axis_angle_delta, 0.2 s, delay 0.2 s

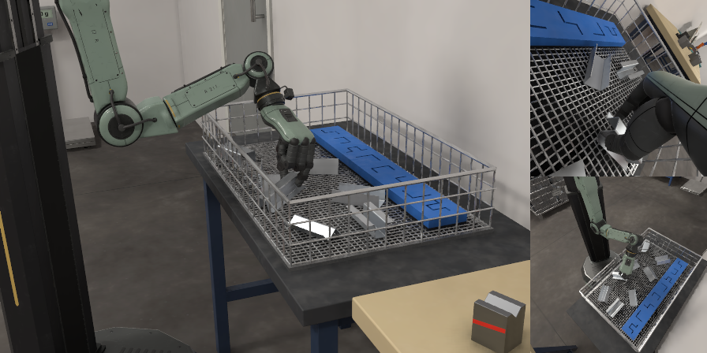R 496 86 69, -10 -14 -99, 79 -61 1, 12, tips 20 34 149, 21 77 151, 8 52 82, -13 49 73. Base. Camera 709 -1371 644, -17 92 -36, 98 17 -4

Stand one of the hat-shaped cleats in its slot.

position: 0.6 0.8 3.0; rotation: 0.80 -0.61 0.00 13.6; gripper: 0.0; thumb: 0.0 0.6 -0.1; index: 0.1 -0.5 -0.1; middle: 0.0 0.0 0.0; ring: 0.0 0.0 0.0
base: 0.0 0.0 0.0
